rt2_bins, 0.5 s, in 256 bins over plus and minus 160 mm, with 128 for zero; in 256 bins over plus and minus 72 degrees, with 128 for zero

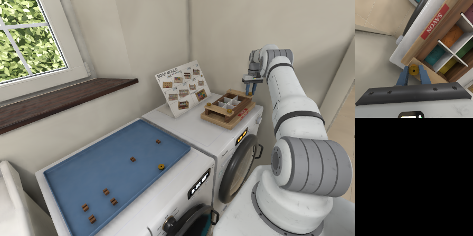R 440 -648 959, 0 1 -100, 72 69 0, 26. Base. Camera 78 351 1424, 61 -57 -54, -71 -70 -7

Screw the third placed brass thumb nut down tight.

0 128 128 128 128 128 127 159 128 128 128
